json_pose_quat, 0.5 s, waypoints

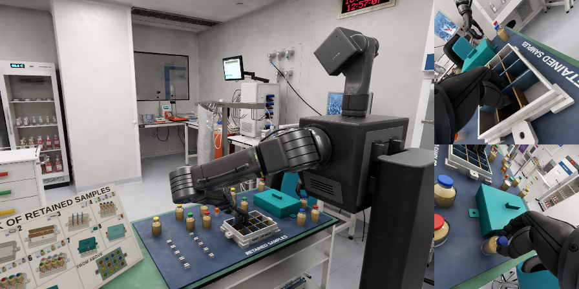R 428 -315 984, 0 0 -100, 70 71 0, 19, tips 13 21 105, 20 53 106, 5 52 106, -8 34 56, -18 33 50. L 412 96 934, 0 -3 -100, -4 100 -3, 1, tips 13 -32 105, 20 -46 105, 6 -47 104, -8 -35 52, -18 -34 46. Base. Camera -328 695 1515, 82 -53 -22, -54 -84 1
{"right": {"position": [0.428, -0.315, 0.984], "rotation": [0.001, -0.380, -0.925, 0.002], "gripper": 0.019, "thumb": [0.013, 0.021, 0.105], "index": [0.020, 0.053, 0.106], "middle": [0.005, 0.052, 0.106], "ring": [-0.008, 0.034, 0.056], "little": [-0.018, 0.033, 0.050]}, "left": {"position": [0.412, 0.096, 0.934], "rotation": [0.002, 0.022, -1.000, 0.013], "gripper": 0.001, "thumb": [0.013, -0.032, 0.105], "index": [0.020, -0.046, 0.105], "middle": [0.006, -0.047, 0.104], "ring": [-0.008, -0.035, 0.052], "little": [-0.018, -0.034, 0.046]}, "base": [0.000, 0.000, 0.000]}

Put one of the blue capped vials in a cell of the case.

{"right": {"position": [0.428, -0.315, 1.011], "gripper": 0.003, "thumb": [0.013, 0.027, 0.104], "index": [0.019, 0.049, 0.105], "middle": [0.005, 0.052, 0.105], "ring": [-0.008, 0.034, 0.053], "little": [-0.018, 0.033, 0.048]}, "left": {"position": [0.430, 0.109, 1.009], "rotation": [0.002, 0.113, -0.994, 0.010], "gripper": 0.029, "thumb": [0.013, -0.018, 0.105], "index": [0.020, -0.061, 0.105], "middle": [0.006, -0.061, 0.105], "ring": [-0.008, -0.035, 0.054], "little": [-0.018, -0.032, 0.049]}}
